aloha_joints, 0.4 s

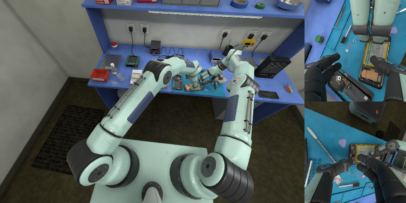R joints 20 75 6 29 -33 98 -149, 745 -342 42, -9 42 -90, -18 88 43, 10, tips 0 -17 176, 15 15 178, -15 15 178. L joints -34 82 -4 55 -43 33 75, 757 -244 50, 45 -22 -87, -83 -46 -32, 84, tips 0 54 177, 15 -53 178, -15 -53 178. Torso joints 517. Camera 37 8 828, 52 6 -85, 11 -99 0
[-0.589, 1.424, -0.063, 0.959, -0.756, 0.569, 1.301, 0.55, 0.000, 0.054, 0.177, 0.015, -0.053, 0.178, -0.015, -0.053, 0.178, 0.356, 1.315, 0.106, 0.509, -0.574, 1.716, -2.596, 0.06, 0.000, -0.017, 0.176, 0.015, 0.015, 0.178, -0.015, 0.015, 0.178, 0.517]

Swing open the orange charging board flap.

[-0.596, 1.430, -0.073, 0.958, -0.759, 0.564, 1.313, 0.57, 0.000, 0.057, 0.176, 0.015, -0.052, 0.178, -0.015, -0.052, 0.178, 0.358, 1.302, 0.115, 0.548, -0.562, 1.687, -2.580, 0.06, 0.000, -0.017, 0.176, 0.015, 0.015, 0.178, -0.015, 0.015, 0.178, 0.517]
